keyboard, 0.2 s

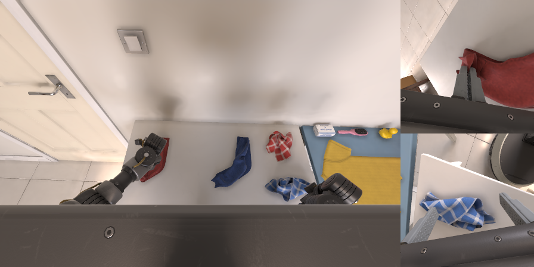R 421 746 119, 0 100 0, -86 0 -51, 110. L -277 815 261, -45 85 -28, 72 53 45, 3. Base. Head 0 60. Camera 1608, 0 87 50, 100 0 0

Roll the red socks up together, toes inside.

L> i1 l2 x3
